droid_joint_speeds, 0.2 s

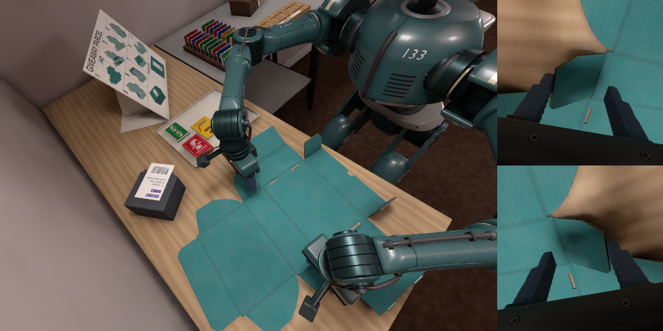R joints 96 12 -93 63 -82 88 -128, 560 -39 52, 0 7 -100, -2 -100 -7, 61. L joints 91 40 -84 71 92 -94 30, 566 263 52, 0 -7 -100, -2 -100 7, 61. Torso joints 247. Base. Camera 690 275 617, -24 -50 -83, -81 58 -12

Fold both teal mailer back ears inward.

[0.13, -0.30, 0.08, -0.27, 0.07, 0.14, 0.05, 0.46, 0.12, -0.18, 0.08, 0.03, 0.04, -0.15, 0.22, 0.46, 0.000, 0.000, 0.000, 0.00]
